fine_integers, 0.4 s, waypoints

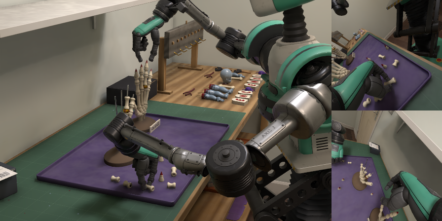R 459 -299 304, 0 0 -100, 94 34 0, 11, tips 15 29 124, 15 65 125, 6 44 74, -10 40 66, -21 39 60. L 459 47 20, 0 0 -100, 59 80 0, 0, tips 15 -35 124, 17 -56 125, 6 -44 70, -10 -40 61, -21 -40 55. Base. Camera 489 1299 644, -6 -95 -31, -100 5 3
45945,-29916,30371,-18021,-25676,13,1078,1516,2862,12439,1494,6499,12534,632,4382,7420,-1013,4011,6572,-2110,3903,5958,45879,4739,1973,9823,29822,-60,0,1491,-3532,12404,1654,-5639,12520,648,-4379,6951,-1013,-4046,6131,-2082,-3976,5512,0,0,0

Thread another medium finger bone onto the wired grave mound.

45837,-30518,30529,-18062,-25736,-54,1055,1529,2823,12438,1475,6479,12527,620,4393,7441,-1024,3985,6527,-2074,3907,5960,45901,4732,2635,9825,29824,-57,0,1585,-4352,12180,1767,-4853,12263,650,-4383,6520,-1007,-4141,5736,-2086,-3980,5234,-3,1,5
